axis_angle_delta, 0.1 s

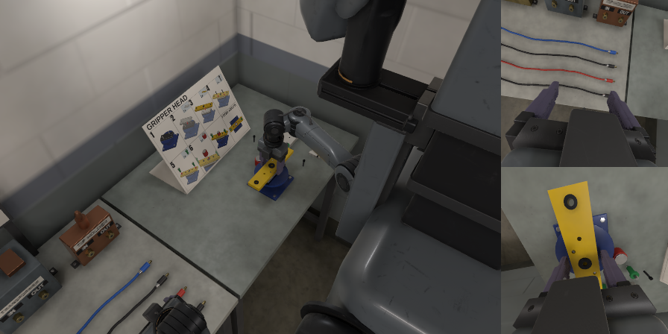R 510 -421 94, 0 0 -100, 100 -2 0, 60. L 399 237 255, 57 0 -82, 0 -100 0, 94. Base. Camera 57 343 1116, 38 -53 -76, -81 -58 0

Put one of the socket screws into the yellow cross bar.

right position: -0.2 -0.6 2.0
left position: 0.0 0.0 0.0
